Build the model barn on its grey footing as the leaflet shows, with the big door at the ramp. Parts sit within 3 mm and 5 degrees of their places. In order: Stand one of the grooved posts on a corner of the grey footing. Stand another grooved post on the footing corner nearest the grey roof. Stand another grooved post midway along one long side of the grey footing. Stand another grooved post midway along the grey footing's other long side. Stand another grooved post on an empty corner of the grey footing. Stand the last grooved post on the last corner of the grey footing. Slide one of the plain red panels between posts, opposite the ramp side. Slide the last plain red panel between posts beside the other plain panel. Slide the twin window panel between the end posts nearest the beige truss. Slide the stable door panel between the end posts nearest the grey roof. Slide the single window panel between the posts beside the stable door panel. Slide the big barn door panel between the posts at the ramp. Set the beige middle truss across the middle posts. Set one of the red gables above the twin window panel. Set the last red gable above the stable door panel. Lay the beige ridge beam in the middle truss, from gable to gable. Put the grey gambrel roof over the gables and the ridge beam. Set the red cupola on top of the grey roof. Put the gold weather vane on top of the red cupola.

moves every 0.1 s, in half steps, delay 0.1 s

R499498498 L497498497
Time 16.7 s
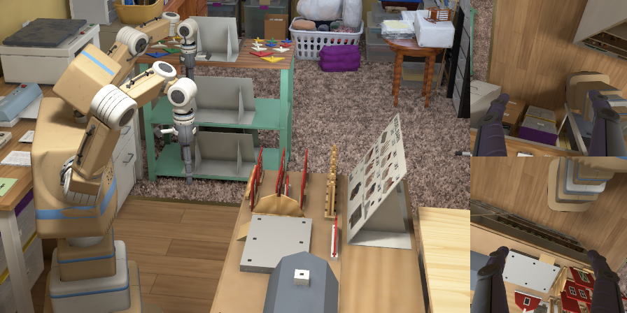C527 R462729677500600500481500598126t500426646i500574647e421664637 L451739863500600500519500402126t500575646i500426647e403681828

R497496497 L497494497
R497490497e510496501 L497488497e501492498
R497480497e515488500 L497478497e501480496
R499470498e510476501 L497468495e501474498
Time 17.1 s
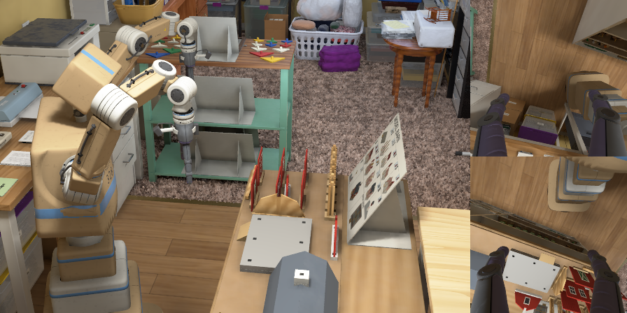C527 R462726677500600500481500598126t500426646i500574647e422662637 L451737863500600500519500402126t500575646i500426647e403679827

R499462498e505466506 L497462497e500468500
R497456497e500460506 L497456497e499464502
R496450499e497456510 L497448497e497460503
R498446499e496454513 L499444498e495460503
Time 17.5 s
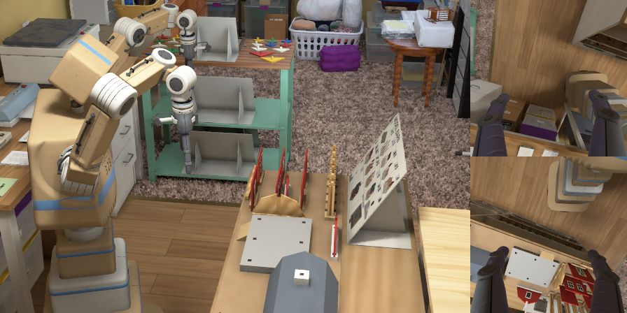C527 R462718677500600500481500598126t500426646i500574647e422656638 L451729863500600500519500402126t500575646i500426647e402672827

R499448498e497454512 L499446498e497460503
R499454498e500458506 L497452497e499462502
R499458498e503460503 L497456497e502462501
R499454498e501458504 L499452496e500462500
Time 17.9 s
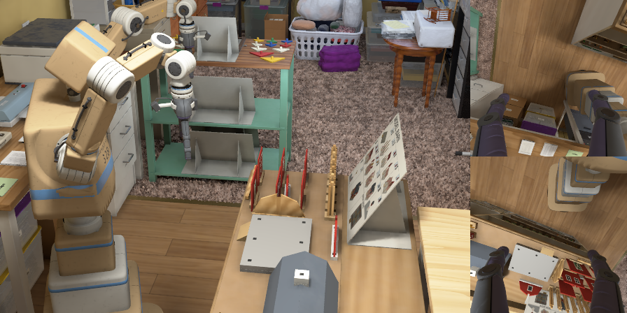C527 R462708677500600500481500598126t500426646i500574647e421646639 L451718863500600500519500402126t500575646i500426647e401663828

R497452497e498456506 L499452496e499462502
R497456497e501458502 L497456497e502462501
R499458498e503460503 L496458499e502462501
R499454498e501458504 L499452498e500460500
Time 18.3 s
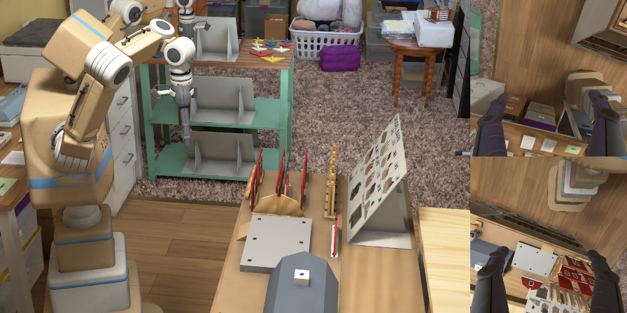C527 R462698677500600500481500598126t500426646i500574647e420637640 L451709863500600500519500402126t500575646i500426647e401654828

R497454497e501458504 L497450495e500460500
R497458497e503458503 L497454495e502462501
R499458498e503460503 L497456497e502462501
R499456498e503460505 L499456498e502460501
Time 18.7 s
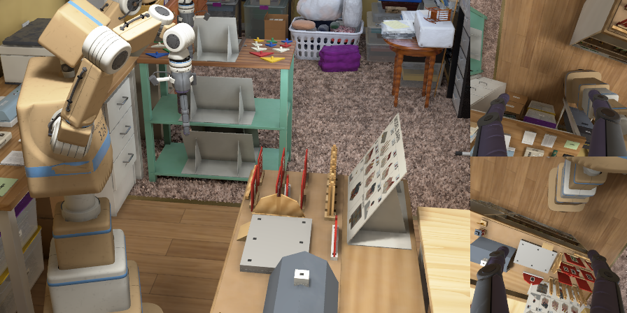C527 R462689677500600500481500598126t500426646i500574647e420627640 L451699863500600500519500402126t500575646i500426647e400644827

R499454498e503458505 L497454497e502460501
R497452497e501456504 L497450497e501456498
R497452497e500456506 L497450497e501456496
R497456497e503460505 L497456495e502460499
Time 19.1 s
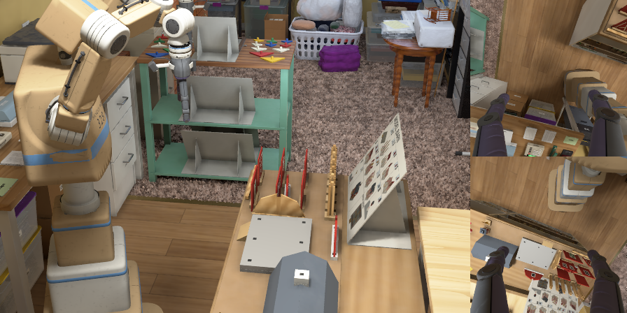C527 R462678677500600500481500598126t500426646i500574647e420615640 L451688863500600500519500402126t500575646i500426647e400631826

R499458498e503460503 L499458496e504462501
R499458498e503460503 L499456498e502462501
R497456497e503458505 L497452497e501458498
R497454497e503458505 L497452497e501458498
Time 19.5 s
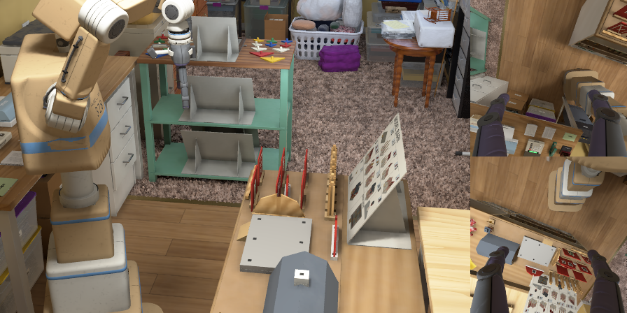C527 R462670677500600500481500598126t500426646i500574647e420608640 L452681863500600500519500402126t500575646i500426647e400624826

R497458497e506460502 L497456495e504460499
R499466498e510464495 L497464495e505460497
R499478498e507474496 L497476497e505470497
R499484496e504484501 L497484497e504486499
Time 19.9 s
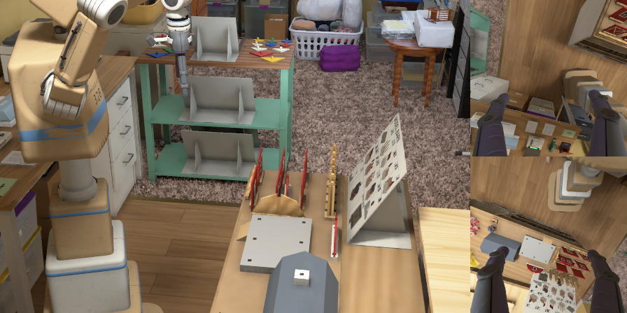C527 R462662677500600500481500598126t500426646i500574647e420599640 L451673863500600500519500402126t500575646i500426647e400614825

hold
L497494497
hold
hold
R497498497
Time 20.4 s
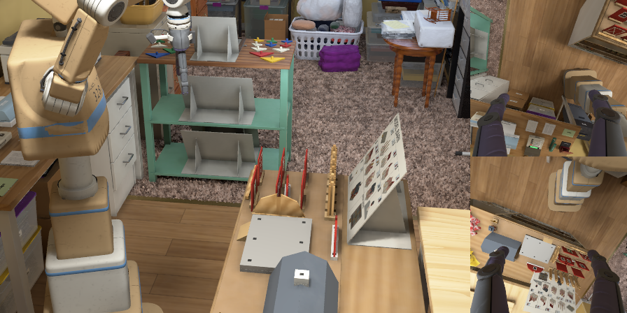C527 R462661677500600500481500598126t500426646i500574647e421597639 L451672863500600500519500402126t500575646i500426647e400612825

B501499497
B504496489
B509492479
B513488468
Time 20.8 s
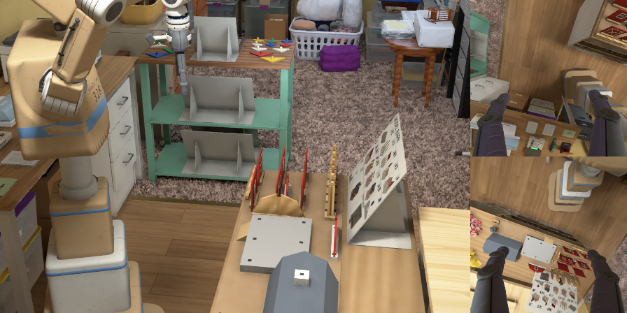C527 R462661674500600500484500599126t500426646i500574647e420597638 L456672861500600500517500401126t500575646i500426647e402612824

B516485459
B520481450
B523477441
B526475434
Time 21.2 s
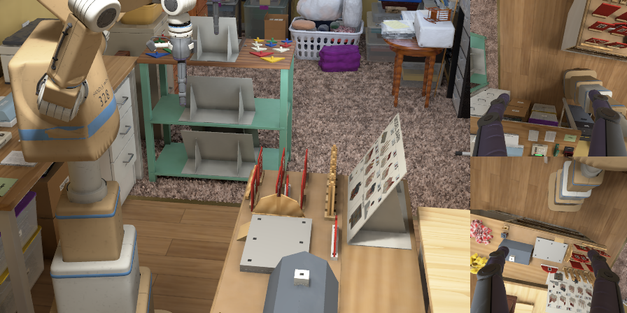C527 R465661656500600500497500600126t500426646i500574647e418597627 L483672841500600500504500400126t500575646i500426647e423612814

B528472427
B529471425
B530470422
B530470421
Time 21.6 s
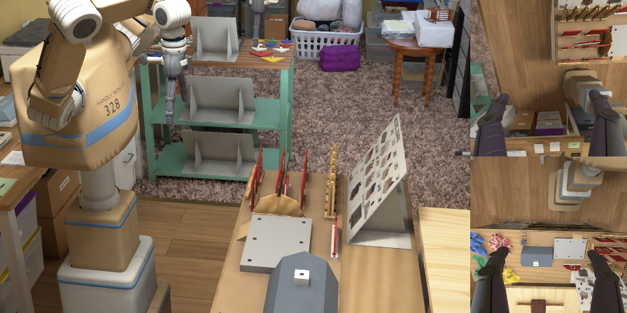C527 R463661625500600500519500598126t500426646i500574647e411597608 L522672802500600500482500402126t500575646i500426647e456612790

B530469421
B530470423
B529471426
B526474432
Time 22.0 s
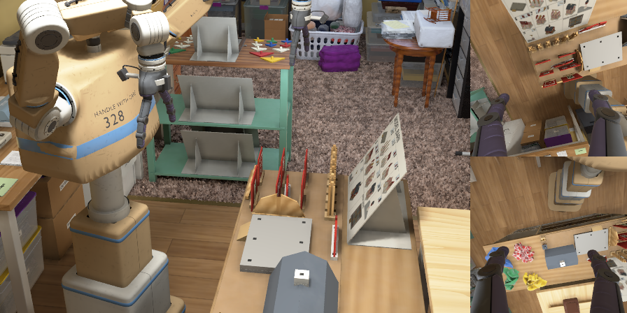C527 R453661595500600500542500591126t500426646i500574647e399597590 L552671753500600500459500409126t500575646i500426647e485611756

B524476438
B522479444
B518483454
B514486464
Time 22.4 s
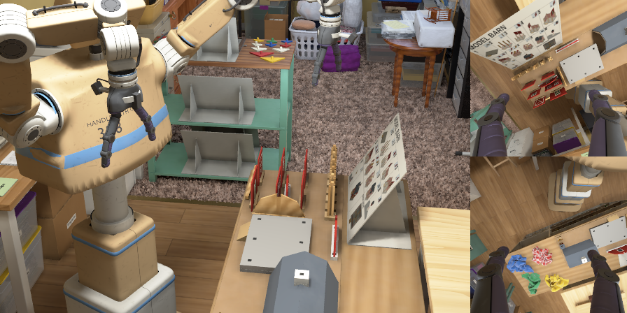C527 R440661573500600500557500582126t500426646i500574647e386597578 L566671711500600500443500418126t500575646i500426647e502611725

B510490474
B507494484
hold
hold
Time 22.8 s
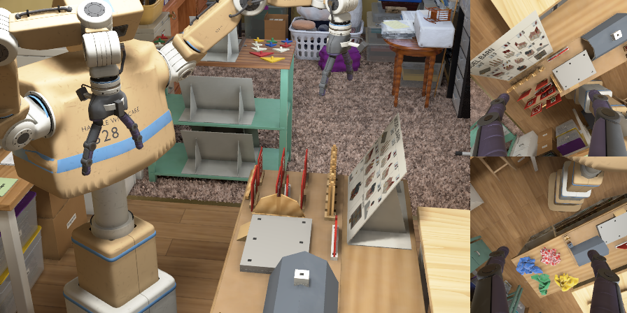C527 R435661566500600500563500578126t500426646i500574647e379597574 L570671694500600500438500422126t500575646i500426647e507611710

hold
hold
hold
hold
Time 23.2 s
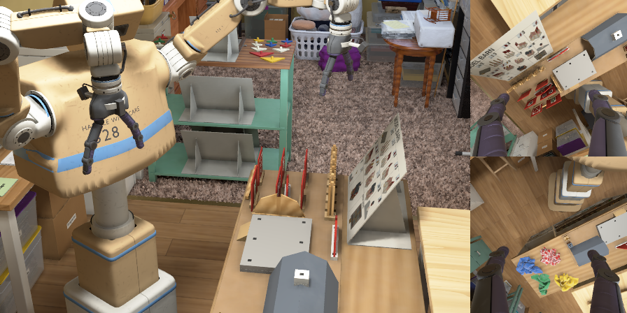C527 R435661566500600500563500578126t500426646i500574647e380597574 L570672695500600500438500422126t500575646i500426647e508612709

hold
hold
hold
hold
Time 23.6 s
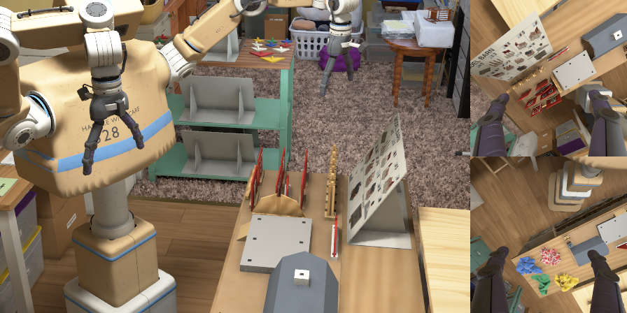C527 R435661566500600500563500578126t500426646i500574647e380597574 L570672695500600500438500422126t500575646i500426647e508612710

L496494501502502499500
L498492501504502499500
L497488503507504498500
L497484503507506496500e494496486
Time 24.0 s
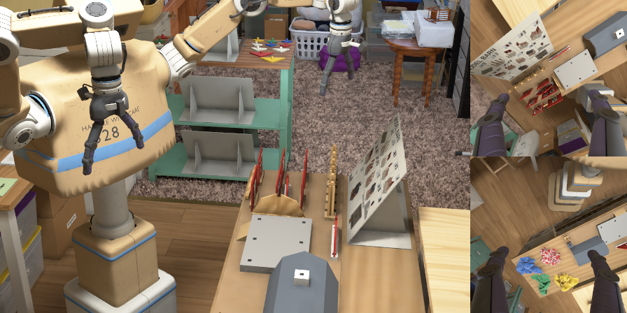C527 R435661566500600500563500578126t500426646i500574647e380597574 L570671696500600502437502422126t500575646i500426647e508612709

L496478505510506495500e491494483
L496474505514508496500e494496479
L498470506516510494500e493496475
L500468508518510495500e491496472
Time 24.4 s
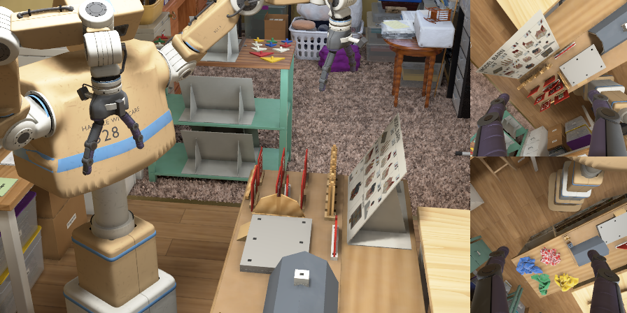C527 R435661566500600500563500578126t500426646i500574647e380597574 L571666697504599510433510427126t500575646i500426647e506610706

L499462512523510494500e488498469
L497458512524512495500e487498465
L498456514528512496500e490502464
L499454516533512495500e493508460
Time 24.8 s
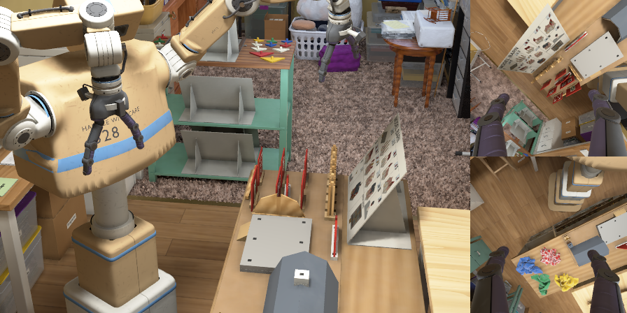C527 R435661566500600500563500578126t500426646i500574647e380597574 L571658700509596526427524436126t500575646i500426647e502608700

L502456521535510496500e498516458
L509458528540508499500e505526454
L513466533545506503500e518540453
L518476532549506504500e527552458
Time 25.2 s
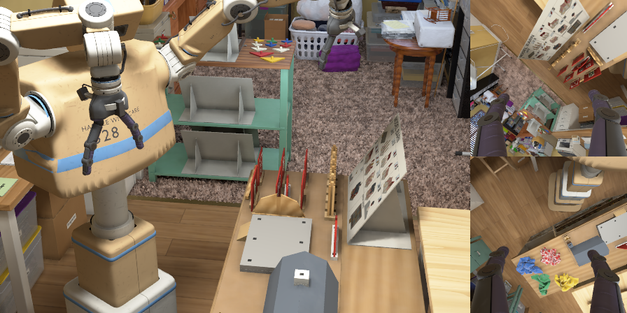C527 R435661566500600500563500578126t500426646i500574647e380597574 L574649706513586550424541450126t500575646i500426647e501610692

L521488527547506503500e533558466
L524494526548504506500e536568469
L523498519550504507500e537576473
L522502509552508509500e536580477
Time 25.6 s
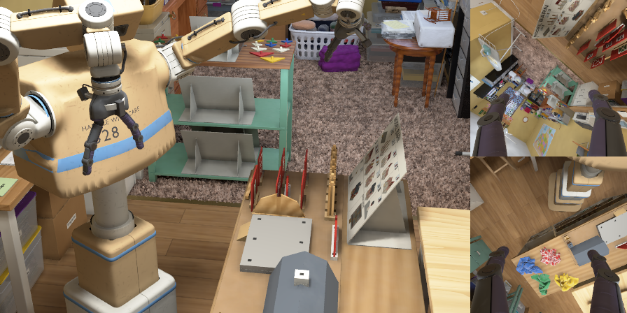C527 R435661566500600500563500578126t500426646i500574647e380597574 L580646712511561579419552472126t500575646i500426647e509625683

L522508496555510512500e535586481
L520512483556512515500e532590484
L517520472559514518500e528592490
L513530462563514519500e524598495
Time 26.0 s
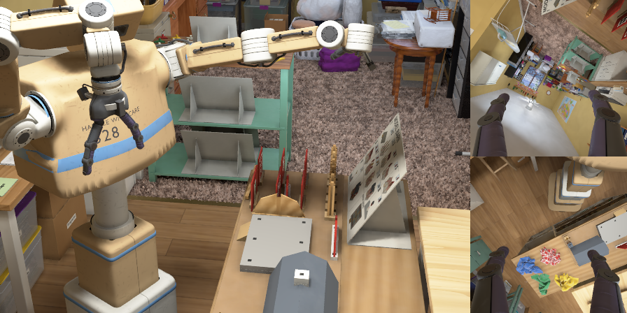C527 R435661566500600500563500578126t500426646i500574647e380597574 L585647710514531594413550496126t500575646i500426647e513638680

L509540461567512522500e519602499
L505544470570508523500e515600506
L501534490573502522500e510588515
L497512518571492515500e508572523
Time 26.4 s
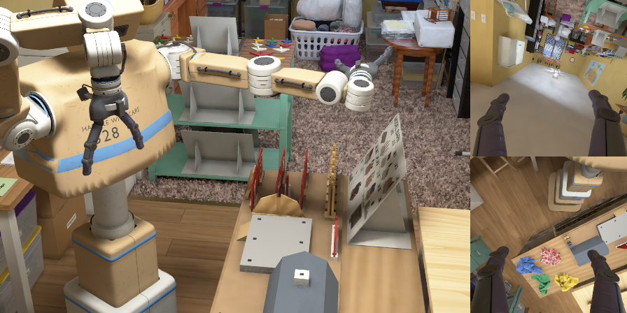C527 R435661566500600500563500578126t500426646i500574647e380597574 L589655702520478595407525525126t500575646i500426647e518663680

L493486538569484508500e510562530
L486460548568476501500e509548532
L479440548570472496500e507540533
L472428538567472493500e510532536
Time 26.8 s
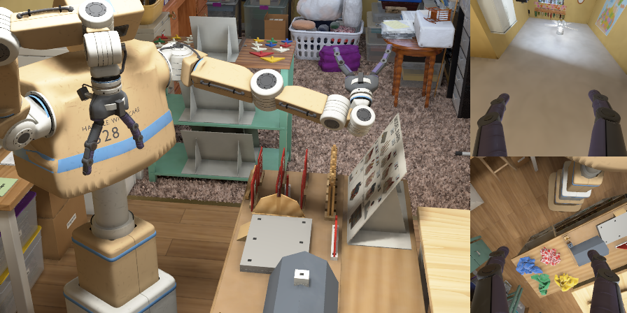C527 R435661566500600500563500578126t500426646i500574647e379597574 L588650708509438578403511521126t500575646i500426647e519671685

L465422519568472489500e509532540
L461426497569474487500
L455432474569474485500
L453448455567478484500
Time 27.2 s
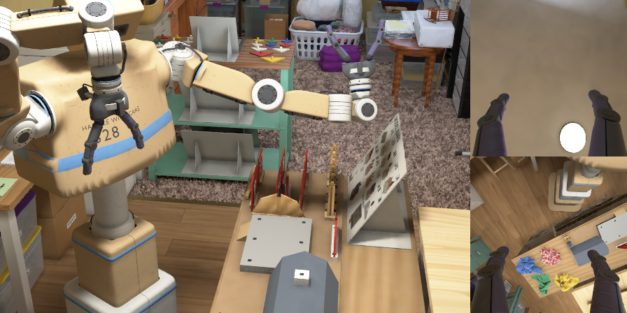C527 R435661566500600500563500578126t500426646i500574647e380597573 L581632708489406531401513504126t500575646i500426647e521681695

L451464440570490481500
L449492433576514483500
L454526451571556498500
L466546480563592521500
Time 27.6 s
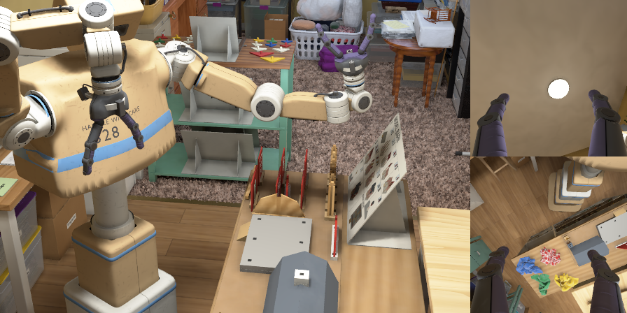C527 R435661566500600500563500578126t500426646i500574647e380597573 L572631694479404483405516526126t500575646i500426647e519693708

L477546501549610538500
L481542507542616550500
L479538500537614557500
L474536488538612563500
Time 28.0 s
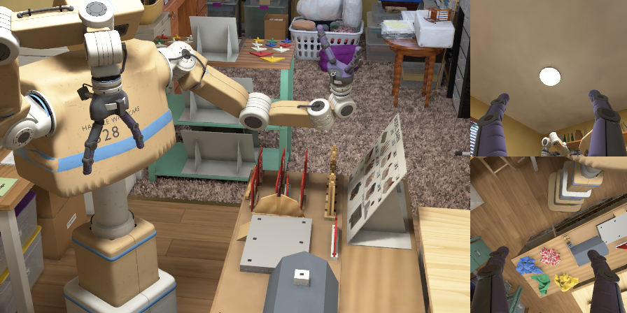C527 R435661566500600500563500578126t500426646i500574647e380597573 L569640693488407467449477583126t500575646i500426647e512704723

L468538474538612570500
L459542461538610576500e453514582
L451550446538608584500e455502583
L442556429542606592500e458490579
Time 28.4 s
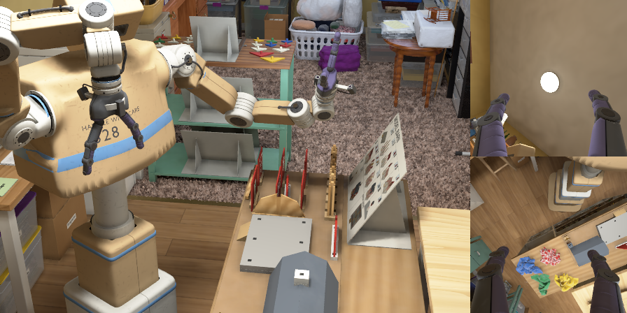C527 R435661566500600500563500578126t500426646i500574647e380597573 L562650686501416445544451575126t500575646i500426647e501711741

L437558404548602600500e473474569
L454548367560584601500
L495522363564546567500
L535490396554508522500
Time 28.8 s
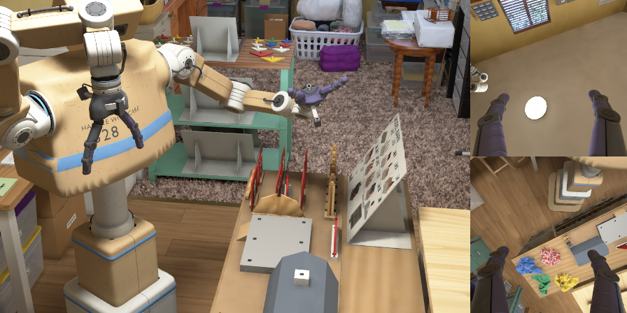C527 R435661566500600500563500578126t500426646i500574647e380597573 L552663661506446416599492512126t500575646i500426647e496706755

L559470436545486497500
L564460467541478487500
L568454489542472485500
L571452508541468483500
